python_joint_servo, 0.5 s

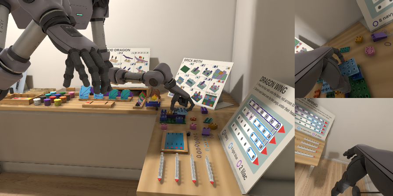R joints 7 24 133 21 -101 16, 450 -330 307, 0 0 -100, 100 0 0, 96, tips 15 -12 123, 26 105 124, 5 106 125, -16 106 122, -40 102 103. L joints -5 3 96 -19 -63 41, 436 347 52, -3 -1 -100, -81 -58 3, 25, tips 15 -20 109, 24 -75 110, 5 -45 62, -12 -43 55, -28 -40 51. Torso joints 633. Base. Camera 839 -745 414, -46 85 -25, 88 48 -1
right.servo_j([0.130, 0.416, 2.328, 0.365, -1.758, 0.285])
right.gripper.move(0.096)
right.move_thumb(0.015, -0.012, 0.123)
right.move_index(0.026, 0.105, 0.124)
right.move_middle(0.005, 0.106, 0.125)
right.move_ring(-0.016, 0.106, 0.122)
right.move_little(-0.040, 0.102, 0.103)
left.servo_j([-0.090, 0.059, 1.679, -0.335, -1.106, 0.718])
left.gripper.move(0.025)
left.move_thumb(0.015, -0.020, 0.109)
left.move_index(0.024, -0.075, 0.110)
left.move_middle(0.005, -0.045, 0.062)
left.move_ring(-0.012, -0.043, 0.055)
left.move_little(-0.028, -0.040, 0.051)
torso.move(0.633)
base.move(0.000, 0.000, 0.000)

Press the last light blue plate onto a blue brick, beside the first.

right.servo_j([0.130, 0.414, 2.329, 0.363, -1.758, 0.284])
left.servo_j([-0.133, 0.055, 1.684, -0.311, -1.058, 0.675])
left.gripper.move(0.010)
left.move_thumb(0.018, -0.039, 0.103)
left.move_index(0.023, -0.058, 0.103)
left.move_little(-0.027, -0.039, 0.051)
